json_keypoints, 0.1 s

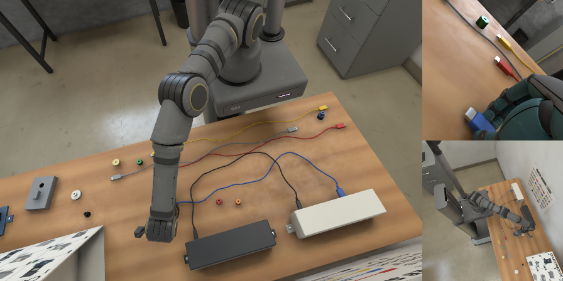R 357 -319 12, 0 0 -100, -99 11 0, 12, tips 13 28 104, 17 53 105, 3 52 105. Base. Camera 591 -180 769, -49 5 -87, 25 96 -8
{"arm": {"points": [357.4, -318.1, 132.1, 373.0, -320.3, 12.1, 341.3, -316.9, 12.1], "thumb": [13.2, 28.0, 104.2], "index": [16.8, 52.6, 104.8], "middle": [3.3, 52.3, 105.1]}, "base": [0.0, 0.0, 0.000]}

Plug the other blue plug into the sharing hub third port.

{"arm": {"points": [357.3, -318.1, 138.8, 367.0, -319.5, 18.8, 347.1, -317.5, 18.8], "thumb": [14.8, 44.8, 97.9], "index": [16.7, 41.7, 101.0], "middle": [3.7, 47.1, 102.7]}, "base": [0.0, 0.1, 0.000]}
